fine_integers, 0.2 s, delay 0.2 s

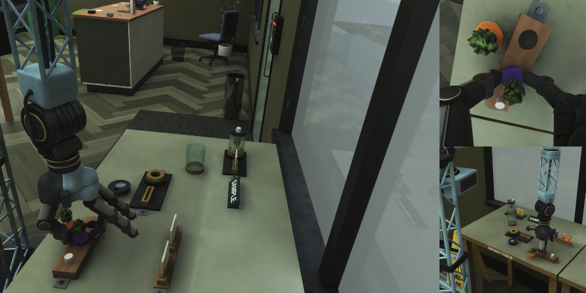R 345 -419 906, 5 1 -100, 99 13 5, 31, tips 0 -28 175, 30 113 166, 0 26 178, -30 113 166. Camera 521 -1028 1446, 18 87 -46, 98 -16 8
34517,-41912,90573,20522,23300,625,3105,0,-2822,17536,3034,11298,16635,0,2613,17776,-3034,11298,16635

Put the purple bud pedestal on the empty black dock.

35267,-40859,93844,19461,24211,648,1624,0,-1993,17265,3034,10090,17381,0,1029,17375,-3034,10090,17381
